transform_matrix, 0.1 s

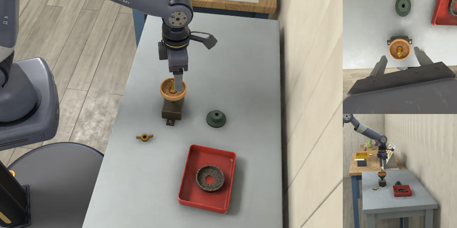R 521 -86 163, 0 0 -100, -18 -98 0, 77. Camera 339 -721 904, 15 56 -81, 96 -26 -1
matrix: 0.984 -0.176 0.003 0.521 -0.176 -0.984 -0.003 -0.086 0.003 0.003 -1.000 0.163; gripper: 0.077

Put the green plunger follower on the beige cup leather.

matrix: 0.984 -0.177 0.000 0.549 -0.177 -0.984 -0.002 -0.105 0.000 0.002 -1.000 0.151; gripper: 0.054
